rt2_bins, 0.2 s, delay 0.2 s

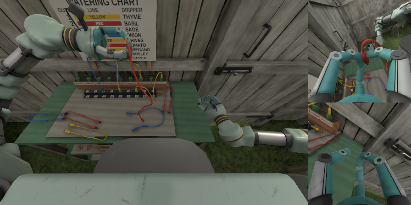R 478 -302 162, 97 9 -22, 9 -100 0, 17, tips 0 -34 147, 8 4 147, -6 4 146. L 425 68 474, -3 -99 -15, -99 1 16, 8, tips 0 26 131, 5 2 132, -4 0 132. Base. Head 0 53. Camera 99 -1 631, 60 0 -80, 0 -100 0

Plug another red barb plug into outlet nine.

0 128 128 128 128 128 128 227 128 128 128 128 128 128 128 128 128 128 128 128 128 128 128 225 128 128 128 128 128 128 128 128 128 128 128 128 128 128
